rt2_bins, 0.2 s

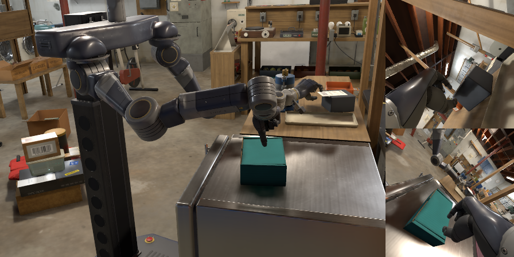R 591 -63 1001, 5 25 -97, -37 90 21, 12, tips 15 28 124, 15 65 126, 6 44 74, -10 40 66, -22 39 60. L 579 691 932, 28 84 -47, -49 -30 -82, 13, tips 15 -27 124, 15 -67 126, 7 -43 74, -10 -40 66, -21 -39 59. Base. Camera 940 -1057 1438, -48 80 -36, 87 49 -5

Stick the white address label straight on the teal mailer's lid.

0 128 128 128 128 128 128 222 128 128 128 128 128 128 128 128 128 128 128 128 128 128 128 135 142 127 128 128 128 235 128 125 128 128 131 128 128 128 128 128 128 128 128 128 128 128 128 128
